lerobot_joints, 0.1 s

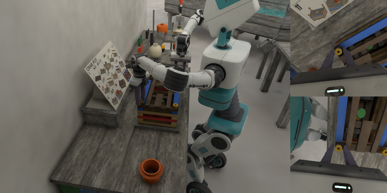R joints 119 12 -99 113 -64 77 -12, 308 7 185, 0 0 -100, 95 31 0, 39. L joints -21 115 24 114 112 -82 31, 379 377 185, 0 0 -100, -1 -100 0, 39. Torso joints 313. Base. Camera -157 1178 900, 43 -69 -58, -85 -53 -1
{"right_j1.pos": 119.1, "right_j2.pos": 12.1, "right_j3.pos": -99.5, "right_j4.pos": 113.4, "right_j5.pos": -64.5, "right_j6.pos": 76.8, "right_j7.pos": -12.3, "right_grip.pos": 31, "left_j1.pos": -21.3, "left_j2.pos": 114.7, "left_j3.pos": 24.3, "left_j4.pos": 113.7, "left_j5.pos": 111.8, "left_j6.pos": -82.1, "left_j7.pos": 31.0, "left_grip.pos": 30, "t1.pos": 312.7, "forward.pos": 0.0, "left.pos": 0.0, "turn_left.pos": 0.0}

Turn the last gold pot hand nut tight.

{"right_j1.pos": 115.6, "right_j2.pos": 12.7, "right_j3.pos": -96.2, "right_j4.pos": 113.4, "right_j5.pos": -67.0, "right_j6.pos": 80.2, "right_j7.pos": -38.9, "right_grip.pos": 31, "left_j1.pos": -19.3, "left_j2.pos": 116.7, "left_j3.pos": 21.2, "left_j4.pos": 113.6, "left_j5.pos": 113.4, "left_j6.pos": -80.1, "left_j7.pos": 57.8, "left_grip.pos": 30, "t1.pos": 311.8, "forward.pos": 0.0, "left.pos": 0.0, "turn_left.pos": 0.0}
